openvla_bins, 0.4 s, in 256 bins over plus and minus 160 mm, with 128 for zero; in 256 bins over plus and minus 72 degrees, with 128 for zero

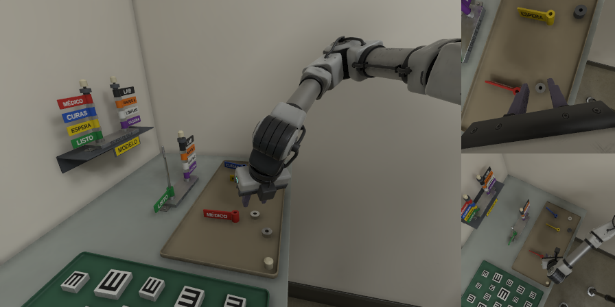R 60 117 564, -8 65 76, 97 -13 21, 38. Camera 381, -5 -92 -38

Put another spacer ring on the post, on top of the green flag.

129 149 136 128 127 128 88
